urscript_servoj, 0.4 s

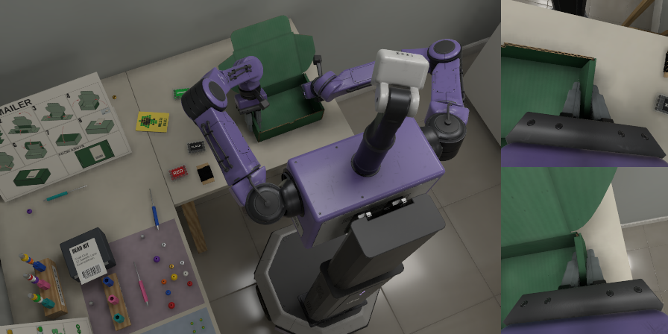R joints 79 40 75 115 -119 -82 -67, 509 -105 831, 55 1 -84, 1 -100 0, 13. L joints 109 13 38 85 -18 -81 63, 440 120 834, -43 6 -90, 3 100 5, 19. Torso joints 747. Base. Camera -304 433 2321, 37 -15 -91, -37 -93 0
servoj([1.3742, 0.7065, 1.3034, 2.0051, -2.0822, -1.4334, -1.1748]) # right
rq_move(219) # right
servoj([1.9094, 0.2200, 0.6597, 1.4881, -0.3081, -1.4068, 1.1012]) # left
rq_move(203) # left
set_torso([0.747])
set_base([0.000, 0.000, 0.0000])

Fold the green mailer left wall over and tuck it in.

servoj([1.3673, 0.7074, 1.2983, 2.0043, -2.1185, -1.4310, -1.1600]) # right
rq_move(245) # right
servoj([1.9101, 0.1976, 0.6496, 1.4809, -0.3105, -1.4153, 1.1192]) # left
rq_move(234) # left
set_base([0.000, 0.000, -0.0001])
